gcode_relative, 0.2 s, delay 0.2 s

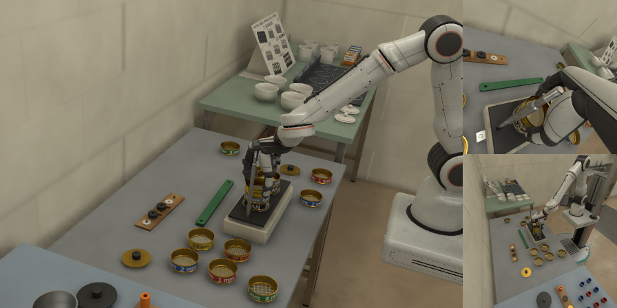R 586 58 889, 0 0 -100, 71 -71 0, 77, tips 22 16 177, 34 114 178, 8 114 178, -15 61 79, -31 60 72. Base. Camera 223 1408 1688, 29 -84 -45, -93 -37 9

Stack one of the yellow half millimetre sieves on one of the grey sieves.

G91 G1 X3.0 Y-1.2 Z21.1 A0.0 B0.0 C0.0 S96.6
M100 (thumb) 0.0 -5.8 0.0
M100 (index) 0.0 6.8 0.0
M100 (middle) 0.0 6.4 0.0
M100 (ring) 0.2 -1.9 4.4
M100 (little) -0.4 -1.0 3.2
